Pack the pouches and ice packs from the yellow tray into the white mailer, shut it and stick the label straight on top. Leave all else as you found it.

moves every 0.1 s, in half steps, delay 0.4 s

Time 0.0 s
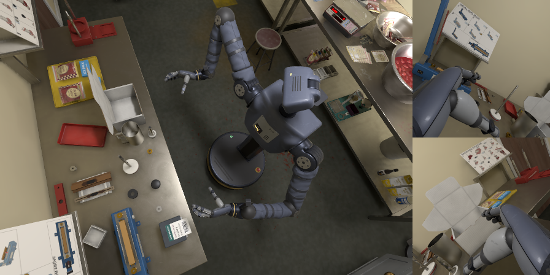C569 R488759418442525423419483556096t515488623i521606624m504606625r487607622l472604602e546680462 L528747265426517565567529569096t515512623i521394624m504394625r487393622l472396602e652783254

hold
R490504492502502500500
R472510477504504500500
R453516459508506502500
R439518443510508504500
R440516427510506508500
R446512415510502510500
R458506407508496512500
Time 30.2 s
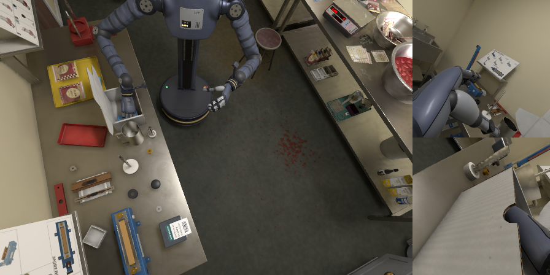C569 R421799386471593479537490408062t513509624i521586625m504586625r487586622l472588610e384744486 L531725382404517476482529594096t515512623i521394624m504394625r487393622l472396602e610761477

R502482498t508492500
R502456498t507489500i500505501m500510500r500505500l500504499
R500424498t499494500i500507500m501511499r500508500l500506498
R500406500t495500500i500506500
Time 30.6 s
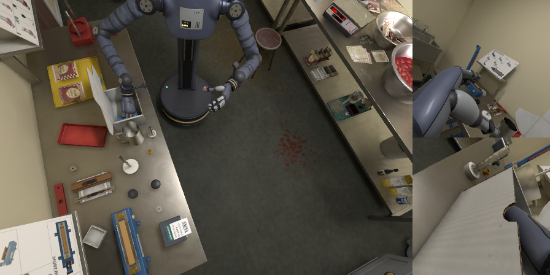C569 R421799386471593479537490408068t515505624i521586625m504589625r487586622l472589609e384744486 L531725382404517476482529594096t515512623i521394624m504394625r487393622l472396602e610761477

R498396502500498500500t494504501m501505500
R496398506502494500500t496504500m500501500
R486418520504484502500m500497501
R475442535508472504500m500492501
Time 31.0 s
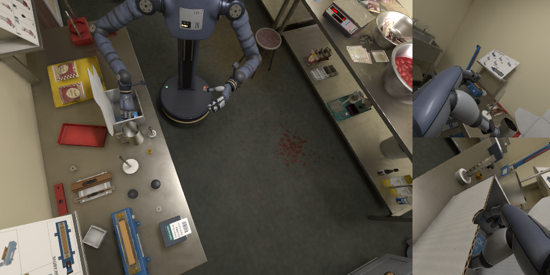C569 R421785386472593478537490408085t519496624i521592625m504600624r487593622l472594608e380738485 L531725382404517476482529594096t515512623i521394624m504394625r487393622l472396602e610761477

R469462545510466504500
R469476547510466504500m500495500
R471486545510466504500
R471492543510464504500
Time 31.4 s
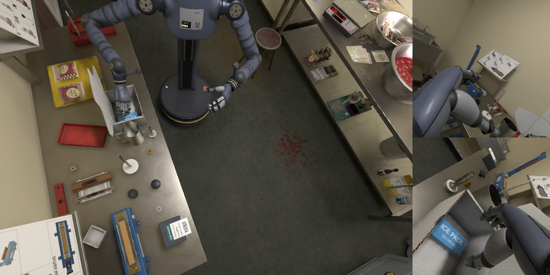C569 R419768390472594478548493412081t515500624i521593625m504598625r487594622l472595607e373722487 L531725382404517476482529594096t515512623i521394624m504394625r487393622l472396602e610761477

R469494545510464504500
R467496549508466504500
R467496555506466504500
R465498559504464504500
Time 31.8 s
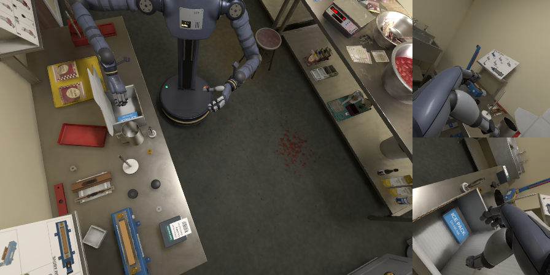C569 R413764400475594478569501427078t515500624i521593625m504594625r487594622l472595607e369698494 L531725382404517476482529594096t515512623i521394624m504394625r487393622l472396602e610761477

R465502567502464502500
R462506575500464500500
R462510585496464500500
R462514591492464500500
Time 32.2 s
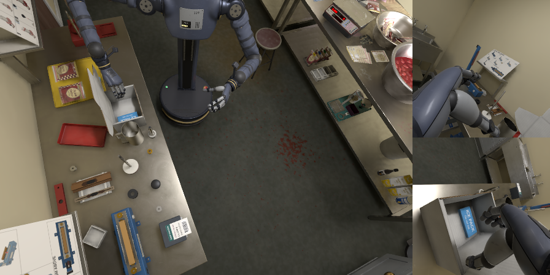C569 R406763412478594475585507448078t515500624i521593625m504594625r487594622l472595607e371678500 L531725382404516476482529594096t515512623i521394624m504394625r487393622l472396602e610761477

R460522591492466498500
R452530585492466498500
R439538565496464498500
R427546541500462496500
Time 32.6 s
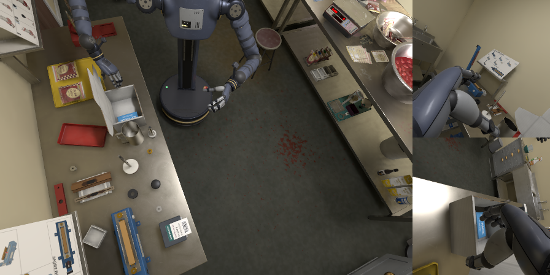C569 R399765429484593467595506471078t515500624i521593625m504594625r487594622l472595607e373675514 L531725382404517476482529594096t515512623i521394624m504394625r487393622l472396602e610761477

R418552514504462496500
R414554496506464496500
R416552482508466496500
R422550476508470496500
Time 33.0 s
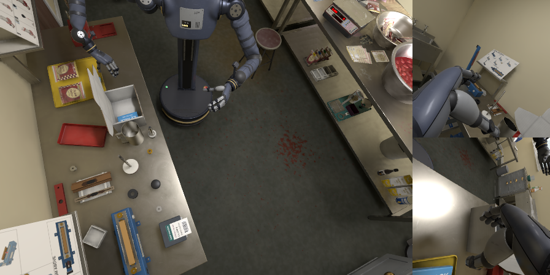C569 R387772443496592460600502496078t515500624i521593625m504594625r487594622l472595607e374680522 L531724382404517476482529594096t515512623i521394624m504394625r487393622l472396602e610761477

R437542475508476498500
R452532479506482500500
R474518487504490500500
hold
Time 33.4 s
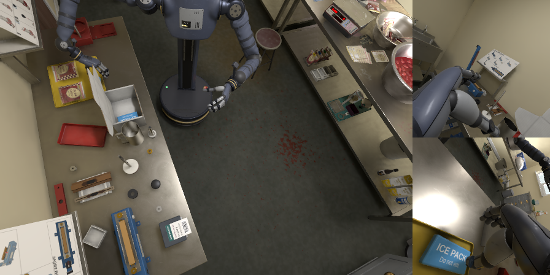C569 R370782441509593464598498520078t515500624i521593625m504594625r487594622l472595607e369692507 L531725382404517476482529594096t515512623i521394624m504394625r487393622l472396602e610761477

hold
hold
R496518498502502502500t500504500i500496500m500495500r500496500l500496501
R492536496502504502500t500507500i500497500m500498500
